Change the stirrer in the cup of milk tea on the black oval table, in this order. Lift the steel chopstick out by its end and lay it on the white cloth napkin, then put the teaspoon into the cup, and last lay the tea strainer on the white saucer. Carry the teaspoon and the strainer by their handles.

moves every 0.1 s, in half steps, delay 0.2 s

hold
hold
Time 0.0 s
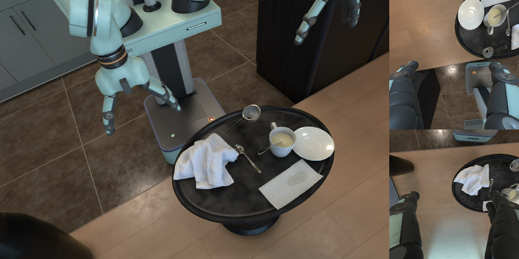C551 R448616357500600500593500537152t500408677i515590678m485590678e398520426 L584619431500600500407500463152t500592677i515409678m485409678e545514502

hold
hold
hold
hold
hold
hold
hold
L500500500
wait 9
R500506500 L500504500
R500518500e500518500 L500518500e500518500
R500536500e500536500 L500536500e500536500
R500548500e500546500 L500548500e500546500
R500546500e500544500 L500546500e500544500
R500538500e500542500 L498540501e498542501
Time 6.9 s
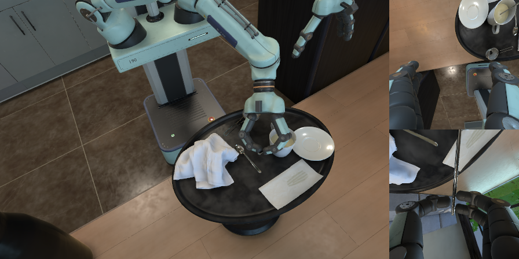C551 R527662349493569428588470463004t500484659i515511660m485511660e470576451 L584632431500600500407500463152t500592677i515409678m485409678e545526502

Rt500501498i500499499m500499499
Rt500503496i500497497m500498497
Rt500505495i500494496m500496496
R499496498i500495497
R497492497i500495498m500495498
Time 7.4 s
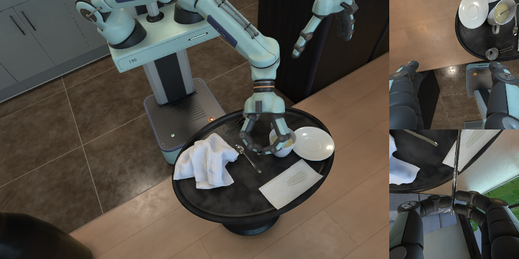C551 R527662349493569428588470463001t500486658i515509660m485509659e470576451 L584632431500600500407500463152t500592677i515409678m485409678e545526502

R494480492t500505498
R490466487
R483446481
R478428474
R460440478507496501500
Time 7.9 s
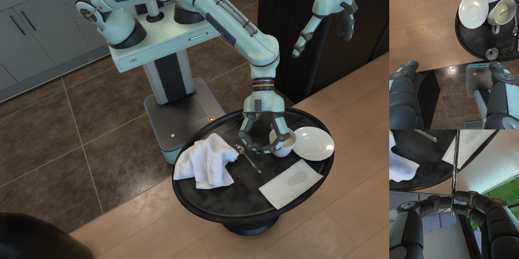C551 R526657347493569428588470463000t500486658i515509660m485508660e468571450 L584632431500600500407500463152t500592677i515409678m485409678e545526502

R435482490522492506500
R422520500534488509500
R425542508543484510500
R435548510548478510500
R441550510551476509500
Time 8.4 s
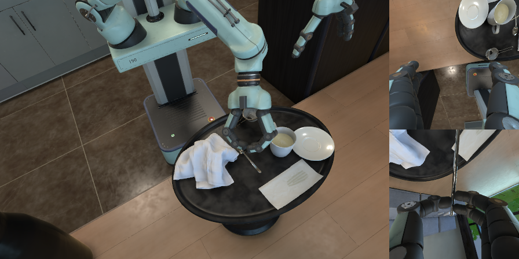C551 R511651344494580440591480464000t500486658i515509660m485508660e454558439 L584632431500600500407500463152t500592677i515409678m485409678e545526502

R443550509552476506500
R445550508552476504500
R447554509551474502500
R448558511552474500500
R444566511549474497500
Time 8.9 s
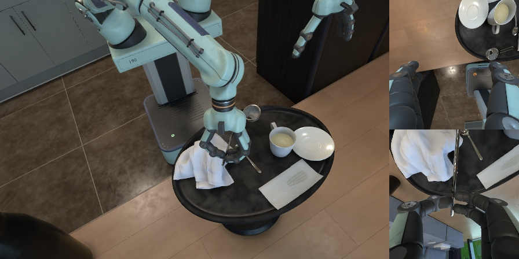C551 R495666348497599483599500483000t500486658i515509660m485508660e439568420 L584632431500600500407500463152t500592677i515409678m485409678e545526502

R440574512545476494500
R445578514535482496500
R458578513521490498500
R473568509
R486554504
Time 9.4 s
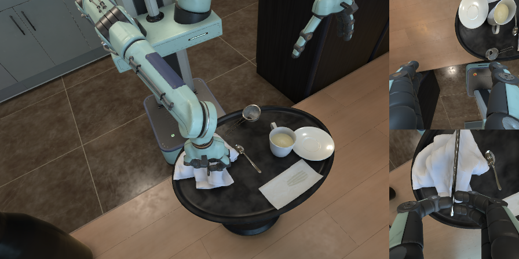C551 R482683352500599516600500501000t500486658i515509660m485508660e432591410 L584632431500600500407500463152t500592677i515409678m485409678e545526502

R496542502
R500536500
R499526498
R500516500t500503499i500497499m500498499
R499508498
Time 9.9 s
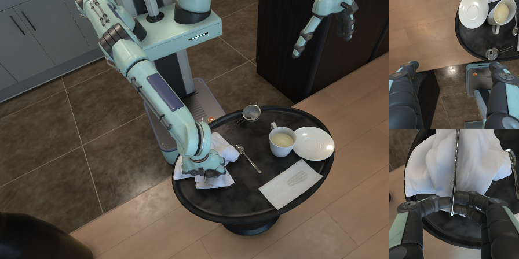C551 R480695353500598518600500502000t500486658i515509660m485508660e431598409 L584632431500600500407500463152t500592677i515409678m485409678e545526502

hold
Rt500504498i500497499m500497499
hold
Rt500505497i500496498m500496498
L499500498t500498500i500502500m500502500
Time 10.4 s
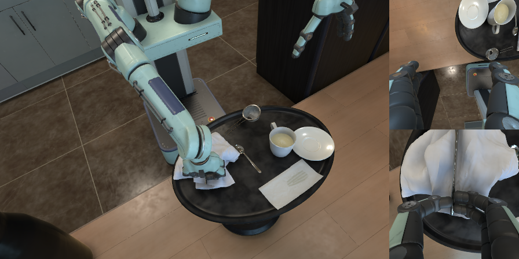C551 R480697353500598517600500502000t500486659i515508660m485508660e431599409 L584632431500600500407500463152t500592677i515409678m485409678e545526502

R501498502t500502498i500500499m500500499 L492504492500504500500t500495500i500505500m500505500
Rt500495499i500509500m500509500 L485510485500510500500t500492500i500508500m500508500
R500494500t500490501i500512500m500512500 L472520470500522500500t500490500i500510500m500510500
R500490500t500489501i500514501m500513501 L462530457500534500500t500489500i500511500m500511500
R500478500t500493501i500509501 L457534449500546500500t500491500i500511500m500511500
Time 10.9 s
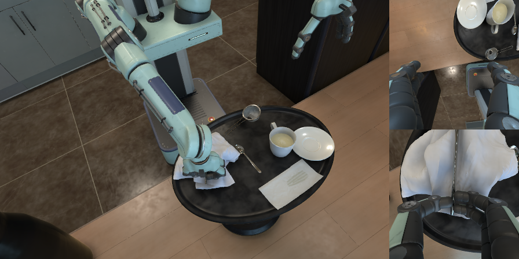C551 R480696353500599517600500502004t500485658i515511659m485512659e431598409 L582633429500600500405500468146t500585677i515416678m485416678e545527500

R497464499 L457534449500554500500t500493500i500511500m500511500
R491446499m500502500 L456530451500558500500t500495500i500510500m500510500
R480432500 L458528452500560500500t500495500i500511500m500511500
R465422500498500501500 L460526456498560501500t500493500i500511500m500511500
R450418499496500500500 L462524457498562501500t500492500i500511500m500511500
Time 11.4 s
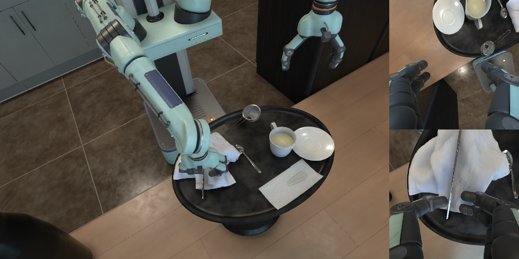C551 R479687353500599517600500502024t500475659i515523660m485522660e429587409 L571642416500600501401500513117t500573677i515433678m485433678e544534490

R441418499496500500500 L466522460498562501500t500492500i500511500m500511500
R436420499496500500500 L464524461500562500500t500492500i500511500m500511500
R434424498 L467524462500562500500t500491500i500512496m500512496
R434422498496500502500 L467522462498564501500t500491499i500512490m500512490
R434422498496500502500 L467520464498564501500t500491499i500511486m500511486
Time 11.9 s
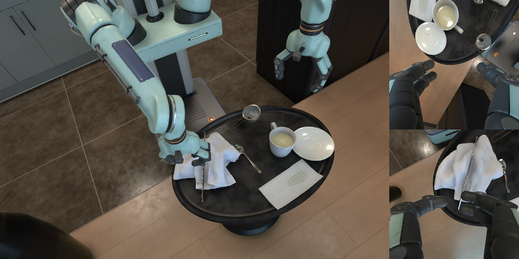C551 R465666352501599513600499502025t500475659i515523660m485523660e415562411 L561648405500600501424499565089t500561677i515450678m485450678e544541481

R436424499496500502500 L470520465497562499500t500491500i500510486m500510486
R441430499498500501500 L469522463498562501500t500490495i500504492m500504492
R447436498498500501500 L469522463500564500500t500489490i500504495m500504495e502534473
R462452498 L470522465500564500500t500489485i500503498m500503498
R478470499 L470522465498564501500t500490486
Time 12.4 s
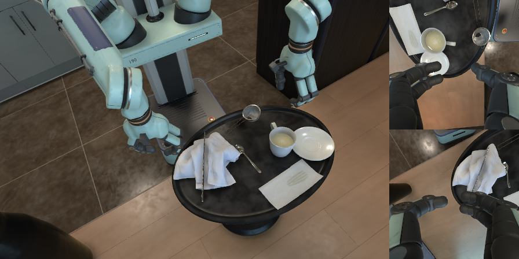C551 R447645351500600509600499501025t500475659i515523660m485523660e402546416 L552655394500600501478499598056t500544672i515466661m485466661e544548474

R491488499 L467522464498562501500t500494496i500501500m500501500
R497496499 L467522464499562498500t500500503i500502499m500502499
L467522464499564498500t500502501i500501500m500501500
L469522463500564500500t500499496
L467524462498562501500t500499497
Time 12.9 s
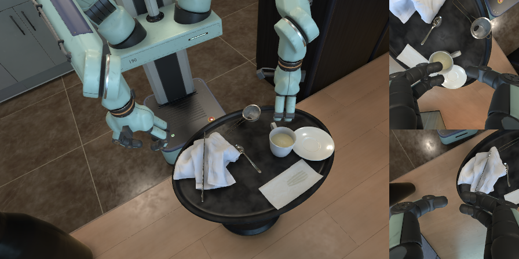C551 R444641351500600509600500501025t500475659i515523660m485523660e400544417 L545660386500600500530500596045t500536663i515469660m485469660e541557466

L466524460498562501500t500497498i500503500m500503500
L464526461500562500500t500498499i500499500m500499500
L464528461500562500500t500499499i500501500m500501500
L462530457498562501500t500499499i500498500m500498500
L461532454498560501500
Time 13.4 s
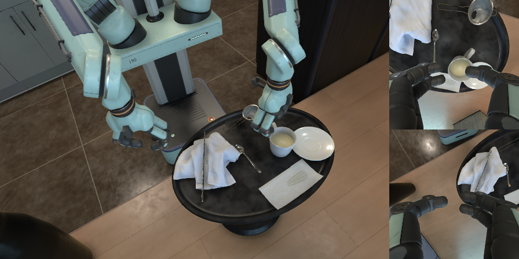C551 R444641351500600509600500501025t500475659i515523660m485523660e401544417 L536666375500600501577500564041t500534659i515470660m485470660e536568458

L460538452497558499500
L457544451499556498500
L462556455499548498500
L467568462498538501500
L482580477498522501500
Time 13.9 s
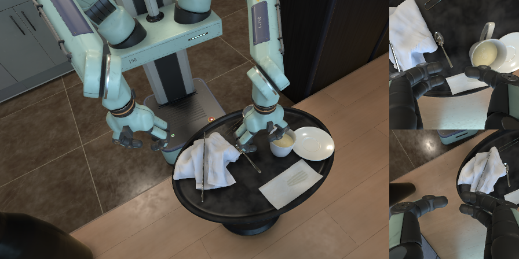C551 R444641351500600509600500501025t500475659i515523660m485523660e401544417 L525676363500600501599500516042t500533658i515468660m485468660e524585447

L494582492
L500570500
L500554500
L501534497
L502522499
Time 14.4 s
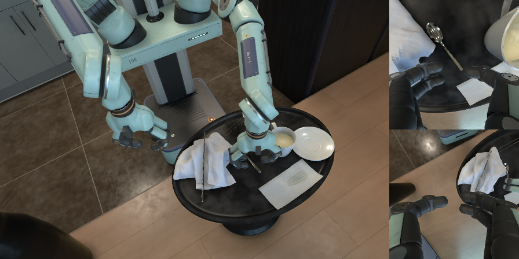C551 R444641351500600509600500501025t500475659i515523660m485523660e401544417 L522696359500600501600500503042t500533658i515468660m485468660e518602444

hold
L500502500
hold
hold
hold
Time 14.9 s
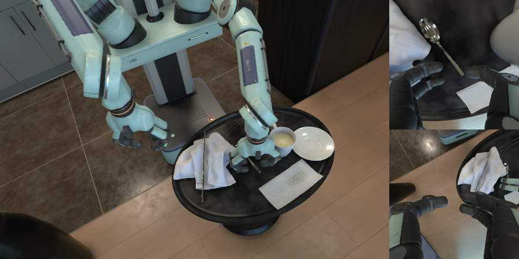C551 R444641351500600509600500501025t500475659i515523660m485523660e401544417 L522700359500600500600500503042t500533658i515468660m485468660e517604444

L498502501
L498506501
L496510502
L496510502
L498512501
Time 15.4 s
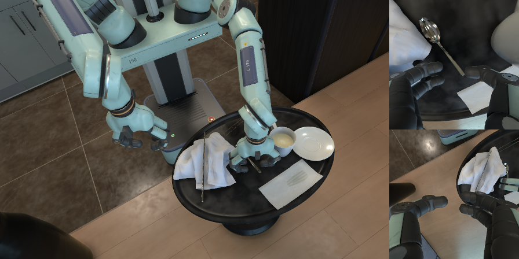C551 R444641351500600509600500501025t500475659i515523660m485523660e401544417 L522701359500600500600500503042t500533658i515468660m485468660e517605444

L500512500
L498510501
L498508501
L500508500
L500508500
